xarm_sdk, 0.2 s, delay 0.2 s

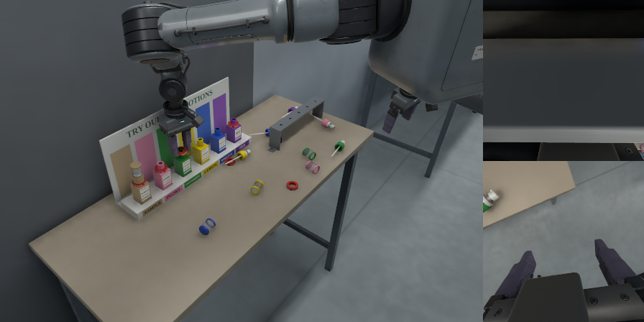R 299 -238 933, 19 -6 -98, 25 -96 11, 94. L 429 468 938, 1 0 -100, 27 -96 0, 35. Base. Camera -517 669 1611, 73 -31 -60, -39 -92 0
right.set_servo_cartesian([299.3, -237.6, 933.0, 173.7, -9.7, 15.9])
right.set_gripper_position(850)
left.set_servo_cartesian([428.7, 467.5, 937.6, -179.9, -0.6, 15.8])
left.set_gripper_position(312)
base.move(0.0, 0.0, 0.0)

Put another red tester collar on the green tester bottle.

left.set_servo_cartesian([429.7, 467.3, 931.7, -179.9, -0.6, 15.8])
left.set_gripper_position(222)
